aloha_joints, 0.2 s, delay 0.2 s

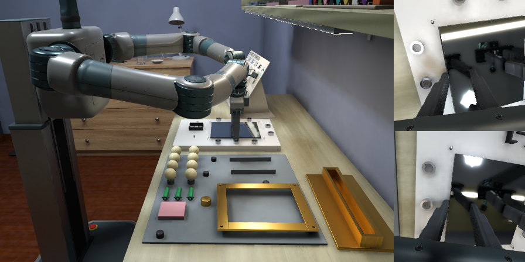R joints 81 17 -84 89 84 -82 74, 628 26 43, 1 19 -98, 3 98 19, 42. L joints 89 38 -97 97 -86 73 -123, 630 159 43, 0 -19 -98, -3 -98 19, 42. Torso joints 638. Base. Camera 542 -1169 512, -5 93 -36, 100 4 -3
[1.557, 0.664, -1.694, 1.696, -1.495, 1.275, -2.155, 0.33, 1.409, 0.296, -1.471, 1.561, 1.462, -1.435, 1.285, 0.33, 0.638, 0.000, 0.000, 0.000]

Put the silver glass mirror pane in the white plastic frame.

[1.556, 0.682, -1.686, 1.700, -1.484, 1.271, -2.174, 0.33, 1.407, 0.316, -1.461, 1.578, 1.465, -1.428, 1.282, 0.33, 0.638, 0.000, 0.000, 0.000]
